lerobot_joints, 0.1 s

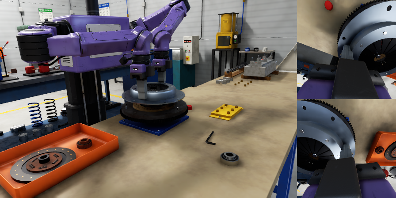R joints 81 37 94 112 -61 -113 95, 439 -86 143, 1 -3 -100, 29 -96 3, 0. L joints 124 34 51 126 -55 -73 116, 377 113 142, -1 3 -100, 29 -96 -3, 0. Torso joints 789. Base. Camera 997 -664 361, -65 71 -28, 75 66 -5
{"right_j1.pos": 81.5, "right_j2.pos": 36.5, "right_j3.pos": 93.7, "right_j4.pos": 111.6, "right_j5.pos": -60.6, "right_j6.pos": -113.3, "right_j7.pos": 95.0, "right_grip.pos": 0, "left_j1.pos": 124.3, "left_j2.pos": 34.2, "left_j3.pos": 50.9, "left_j4.pos": 126.2, "left_j5.pos": -55.1, "left_j6.pos": -72.7, "left_j7.pos": 115.6, "left_grip.pos": 0, "t1.pos": 789.2, "forward.pos": 0.0, "left.pos": 0.0, "turn_left.pos": 0.0}

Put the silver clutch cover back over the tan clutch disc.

{"right_j1.pos": 79.9, "right_j2.pos": 35.6, "right_j3.pos": 93.0, "right_j4.pos": 111.6, "right_j5.pos": -63.2, "right_j6.pos": -110.2, "right_j7.pos": 95.1, "right_grip.pos": 0, "left_j1.pos": 122.5, "left_j2.pos": 32.6, "left_j3.pos": 50.6, "left_j4.pos": 125.7, "left_j5.pos": -58.8, "left_j6.pos": -69.3, "left_j7.pos": 116.2, "left_grip.pos": 0, "t1.pos": 789.8, "forward.pos": -0.1, "left.pos": 0.0, "turn_left.pos": 0.0}
